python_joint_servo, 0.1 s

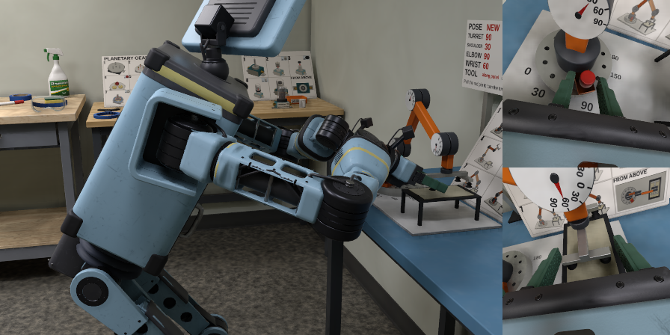R joints 100 29 -76 108 -164 73 -108, 648 -68 92, 88 15 -45, 16 -99 -2, 82. L joints 87 24 -62 114 13 -106 74, 586 129 54, 74 20 -64, 25 -97 0, 35. Torso joints 368. Base. Camera 152 -1373 500, 4 96 -27, 100 -5 -1
right.servo_j([1.751, 0.505, -1.329, 1.882, -2.855, 1.274, -1.888])
right.gripper.move(0.082)
left.servo_j([1.519, 0.425, -1.089, 1.990, 0.231, -1.843, 1.289])
left.gripper.move(0.035)
torso.move(0.368)
base.move(0.000, 0.000, 0.000)

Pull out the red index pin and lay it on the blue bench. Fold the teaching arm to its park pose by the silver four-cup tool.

right.gripper.move(0.042)
left.servo_j([1.518, 0.430, -1.088, 1.992, 0.234, -1.835, 1.283])
left.gripper.move(0.000)
